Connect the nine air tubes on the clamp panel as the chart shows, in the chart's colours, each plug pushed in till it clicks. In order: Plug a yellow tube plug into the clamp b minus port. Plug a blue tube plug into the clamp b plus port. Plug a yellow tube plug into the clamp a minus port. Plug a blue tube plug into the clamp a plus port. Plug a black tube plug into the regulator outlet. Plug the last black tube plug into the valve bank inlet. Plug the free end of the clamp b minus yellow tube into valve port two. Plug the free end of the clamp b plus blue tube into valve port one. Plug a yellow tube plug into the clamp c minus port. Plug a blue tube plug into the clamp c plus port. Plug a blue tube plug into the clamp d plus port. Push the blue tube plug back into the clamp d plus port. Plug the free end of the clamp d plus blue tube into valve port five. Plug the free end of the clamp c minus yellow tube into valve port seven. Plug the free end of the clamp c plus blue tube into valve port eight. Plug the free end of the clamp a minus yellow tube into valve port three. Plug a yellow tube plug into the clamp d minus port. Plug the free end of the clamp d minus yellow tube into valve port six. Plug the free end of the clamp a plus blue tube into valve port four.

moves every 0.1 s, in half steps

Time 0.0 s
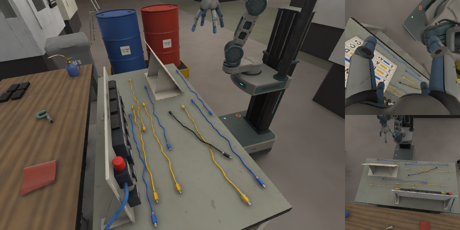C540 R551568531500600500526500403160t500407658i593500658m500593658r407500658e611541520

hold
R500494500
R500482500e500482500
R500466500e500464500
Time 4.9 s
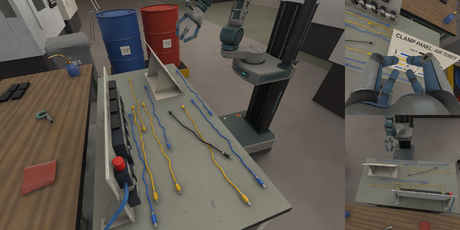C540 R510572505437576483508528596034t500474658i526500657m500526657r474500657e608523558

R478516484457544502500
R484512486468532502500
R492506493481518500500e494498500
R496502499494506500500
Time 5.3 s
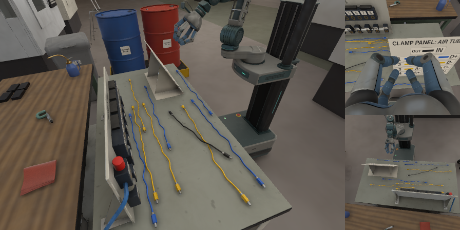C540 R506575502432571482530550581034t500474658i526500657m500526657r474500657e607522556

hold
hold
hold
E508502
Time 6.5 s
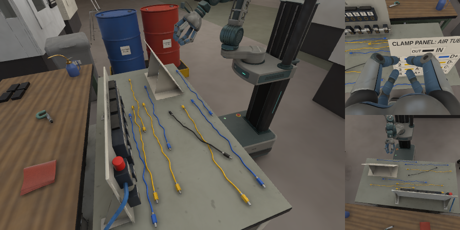C540 R506575502432571482530550581034t500474658i526500657m500526657r474500657e607522556

R502500499 E606532
E572522
hold
hold
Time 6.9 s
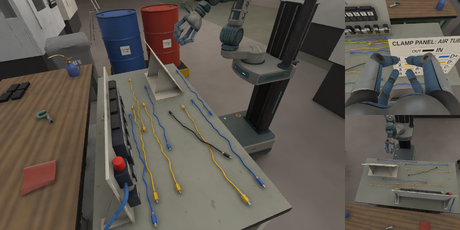C540 R506575502432571482530550581034t500474658i526500657m500526657r474500657e607522556

hold
hold
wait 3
B500500501
B500500507
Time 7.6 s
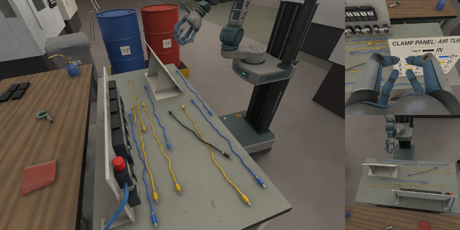C540 R506575502432571482530550581034t500474658i526500657m500526657r474500657e607522556

B500500515
B500500524
B500500532
R500500498 B500500540
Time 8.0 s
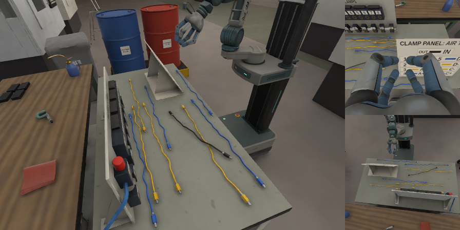C540 R508575495433571478526550583034t500474658i526500657m500526657r474500657e606522554

B500500547
B500500553
B500500559
B500500565
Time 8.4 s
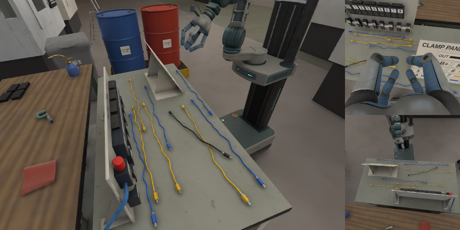C540 R518575472438571467512550586034t500474658i526500657m500526657r474500657e604522547

R500500498 B500500570
B500500574
B500500577
B500500580
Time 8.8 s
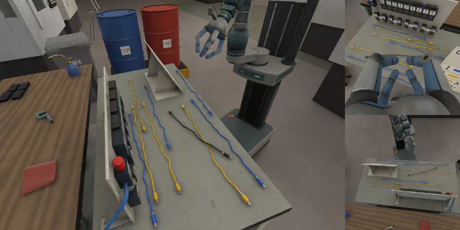C540 R536575445446571454493550586034t500474658i526500657m500526657r474500657e604522537

B500500582
B500500583
B500500583
B500500583
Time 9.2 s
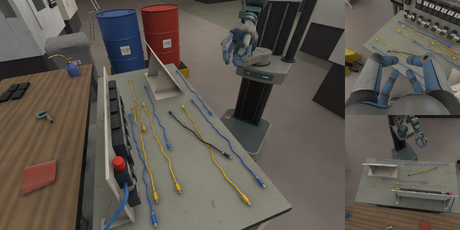C540 R563575420459571443471550582034t500474658i526500657m500526657r474500657e606522526

B500500581
B500500579
B500500575
B500500571
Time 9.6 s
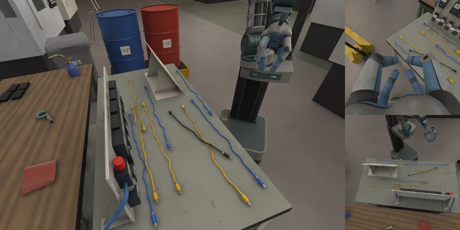C540 R594575403474571435453550573034t500474658i526500657m500526657r474500657e610522517

B500500566
B500500561
B500500555
B500500548
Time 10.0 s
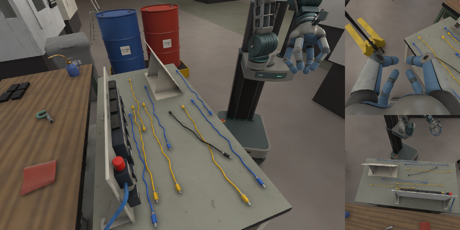C540 R620575396487571431440550563034t500474658i526500657m500526657r474500657e615522510

R498500501 B500500541
B500500534
B500500526
B500500517
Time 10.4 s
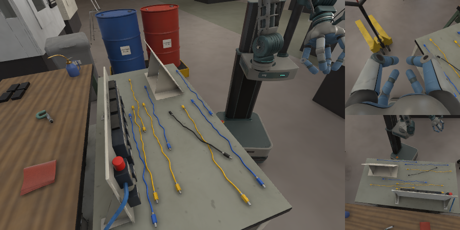C540 R636575394494571430434550556034t500474658i526500657m500526657r474500657e618522507

R496500501 B500500509
B503500502
B511500500
R501500497 B523500499
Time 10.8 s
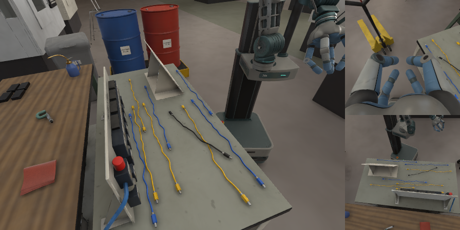C540 R637575392495571429433550555034t500474658i526500657m500526657r474500657e619522505

B536500499
B546500499
B554500500
B560500501
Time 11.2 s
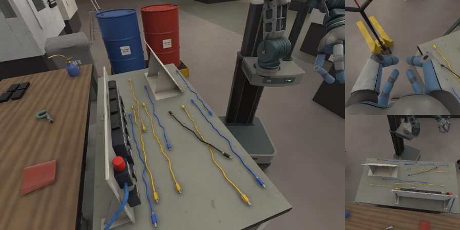C540 R636575373495571430433550555034t500474658i526500657m500526657r474500657e617522486

B563500501
B564500500
B562500500
B558500500
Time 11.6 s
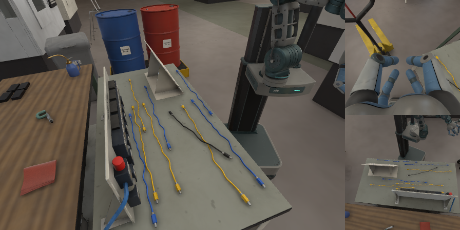C540 R634575345495571430433550555034t500474658i526500657m500526657r474500657e616522459

B551500500
B542500500
B532500500
B520500500
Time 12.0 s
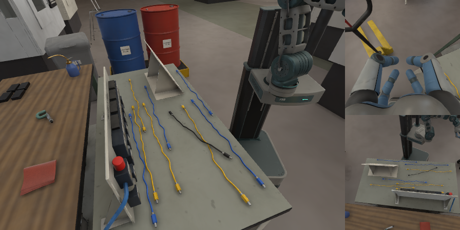C540 R633575326495571430433550555034t500474658i526500657m500526657r474500657e614522440

hold
B501500496
B500500488
B502500478
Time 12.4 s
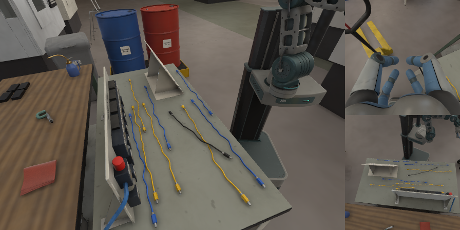C540 R631575325494571430434550556034t500474658i526500657m500526657r474500657e614522438

R497502497 B503500469
B503500462
B503500455
B504500448
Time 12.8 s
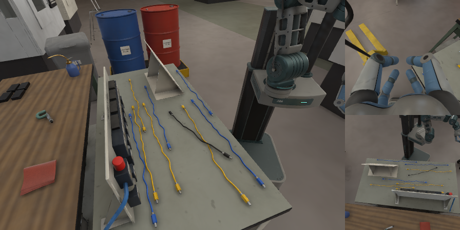C540 R615575325487571431440550563034t500474658i526500657m500526657r474500657e610522440

R498500501 B505500442
B506500436
B506500431
B506500427
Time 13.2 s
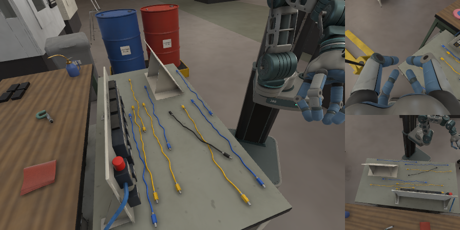C540 R591575330476571434451550571034t500474658i526500657m500526657r474500657e605522445

B506499423
B507499420
B507499418
B507499418
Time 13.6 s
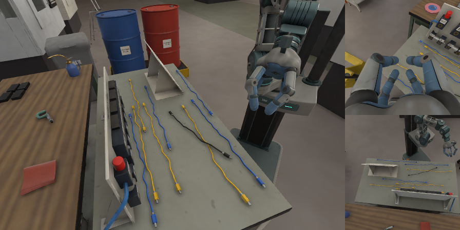C540 R555575345459571443472550582034t500474658i526500657m500526657r474500657e599522452

B507499417
B507499418
B507499419
B507499422
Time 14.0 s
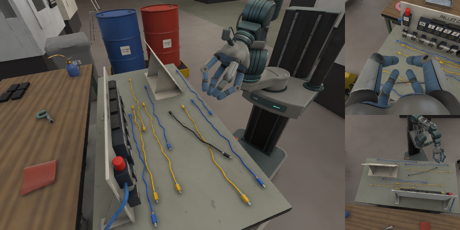C540 R526575368446571454493550586034t500474658i526500657m500526657r474500657e595522460

B507499425
B506500430
B505500435
B505500440
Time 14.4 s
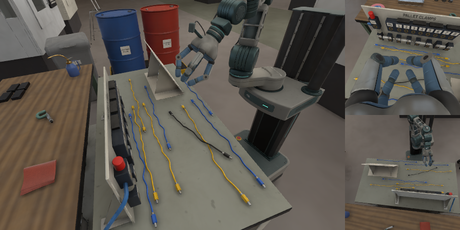C540 R508575390439571466509550586034t500474658i526500657m500526657r474500657e593522468

B505500446
B504500453
B503500460
B503500467
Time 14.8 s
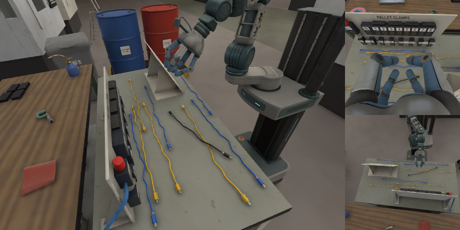C540 R496575412434571476524550583034t500474658i526500657m500526657r474500657e593522473

R500500498 B502500476
B501500484
R502498496 B501500493
B507500498
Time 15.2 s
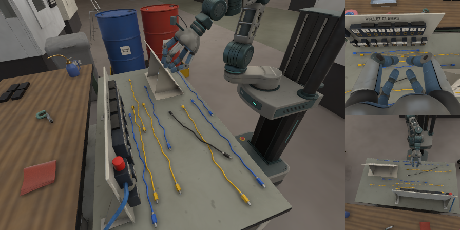C540 R493575419432571480528550582034t500474658i526500657m500526657r474500657e593522475

B519500501
B530500501
B532500501
B523500501
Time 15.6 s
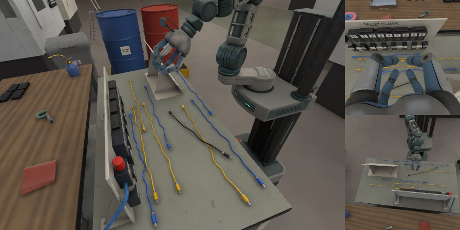C540 R483575415432571480528550582034t500474658i526500657m500526657r474500657e583522472

R504498502
hold
hold
hold
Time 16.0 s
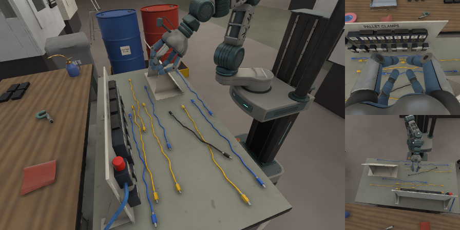C540 R481575415432571480528550582034t500474658i526500657m500526657r474500657e581522471

hold
hold
hold
hold
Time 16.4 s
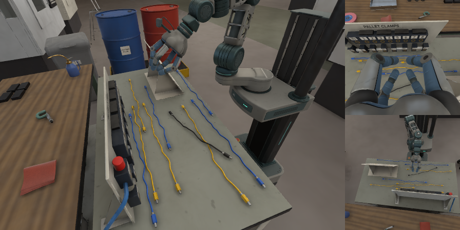C540 R481575415432571480528550582034t500474658i526500657m500526657r474500657e581522471

E495499
E477497
E449494
E417491
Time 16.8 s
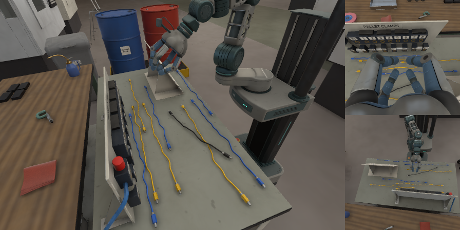C540 R481575415432571480528550582034t500474658i526500657m500526657r474500657e581522471

E387488
E364485
E349484
E345483
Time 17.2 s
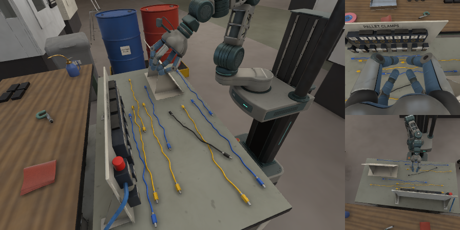C540 R481575415432571480528550582034t500474658i526500657m500526657r474500657e581522471

E351484
E367485
E392488
E423492
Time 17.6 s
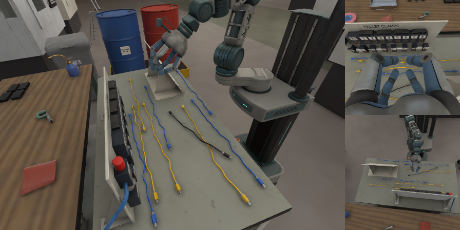C540 R481575415432571480528550582034t500474658i526500657m500526657r474500657e581522471

hold
hold
hold
hold
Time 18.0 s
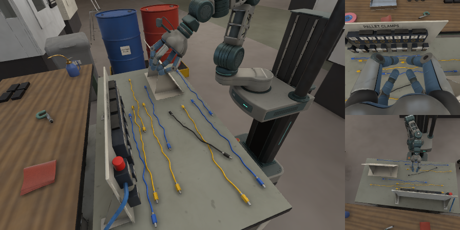C540 R481575415432571480528550582034t500474658i526500657m500526657r474500657e581522471

hold
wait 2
R500516498500490500500
R503536495500478500500
R503550495500470498500
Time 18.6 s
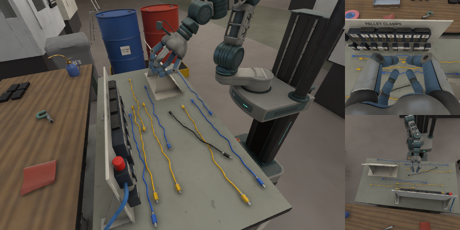C540 R481578414434571476522550584034t500474658i526500657m500526657r474500657e581522472

R506554491500464498500
R506558491500462498500
R506560491498462498500
R506562489498462498500
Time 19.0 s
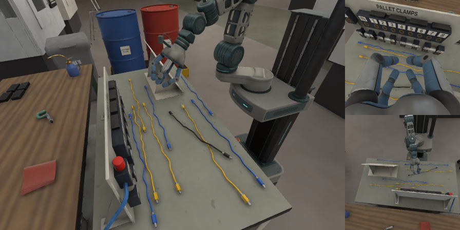C540 R482590412443572460501549587034t500474658i526500657m500526657r474500657e578520472

R507562487500462500500
R506562489500462500500
R506562489500462498500
R505562487500462498500
